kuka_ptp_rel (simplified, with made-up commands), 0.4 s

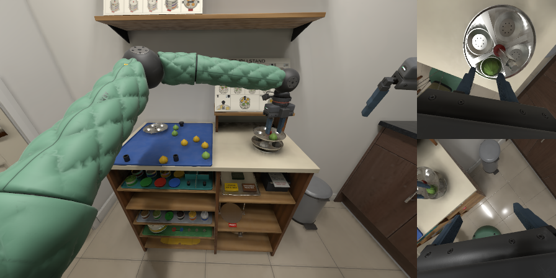R joints 139 69 -104 126 -76 99 -109, 571 -361 281, 33 -9 -94, -26 -97 0, 110. L joints 115 13 -104 88 114 -83 -85, 766 -136 120, 0 0 -100, 41 -91 0, 46. Torso joints 453. Base. Camera 150 16 398, 84 21 -49, 23 -97 -1

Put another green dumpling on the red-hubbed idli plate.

R: PTP_REL {A1 -0.06, A2 -0.08, A3 -0.03, A4 -0.17, A5 -0.01, A6 -0.02, A7 -0.09}
L: PTP_REL {A1 1.90, A2 7.39, A3 -0.36, A4 4.20, A5 1.65, A6 -1.41, A7 -1.72}
SET_base({forward 0.0, left 0.1, turn_left 0.05})
